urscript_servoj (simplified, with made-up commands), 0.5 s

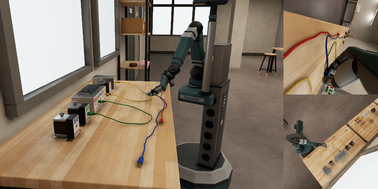R joints -81 10 132 -26 -70, 167 530 55, 65 53 -54, -64 77 -1, 4, tips 15 33 124, 16 61 125, 7 44 66. Torso joints 476. Base. Camera -463 1649 439, 51 -81 -29, -85 -53 1
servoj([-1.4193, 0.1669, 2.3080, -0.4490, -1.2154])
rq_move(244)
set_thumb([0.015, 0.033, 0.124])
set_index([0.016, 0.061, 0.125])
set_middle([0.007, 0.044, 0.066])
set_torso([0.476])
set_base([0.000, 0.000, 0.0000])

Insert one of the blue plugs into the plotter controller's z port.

servoj([-1.3519, 0.4155, 1.9270, -0.3210, -1.2780])
rq_move(255)
set_thumb([0.016, 0.044, 0.122])
set_index([0.017, 0.051, 0.122])
set_middle([0.007, 0.045, 0.064])
set_base([0.000, 0.000, -0.0002])
